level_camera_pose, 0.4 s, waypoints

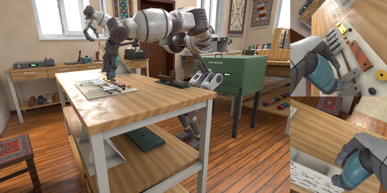R -463 -114 1610, 55 84 4, -73 50 -46, 30, tips 21 33 153, 30 83 154, 6 83 154. L -192 140 858, -13 99 -8, 52 0 -85, 17, tips 21 -32 153, 22 -85 155, 9 -54 93. Camera 1034, -1 29 96, 100 4 0
R384471652555584504427550454030t500500500i500500500m500500500 L452535465487599492552500415017t500500500i500500500m500500500

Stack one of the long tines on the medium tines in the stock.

R385471652555584504427550454029 L449547467486599492552500415018
